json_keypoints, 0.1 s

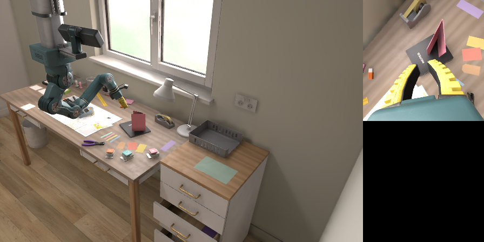R 79 392 131, 27 38 -88, 83 -56 1, 22. Base. Camera 1402 -768 1048, -51 70 -51, 79 61 5
{"arm": {"points": [46.4, 345.7, 237.2, 61.5, 403.4, 131.0, 96.3, 379.8, 131.4]}, "base": [0.0, 0.0, 0.000]}

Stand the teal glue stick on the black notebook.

{"arm": {"points": [4.8, 346.8, 221.7, 17.1, 415.8, 122.2, 54.0, 396.9, 122.3]}, "base": [0.2, 0.0, 0.000]}
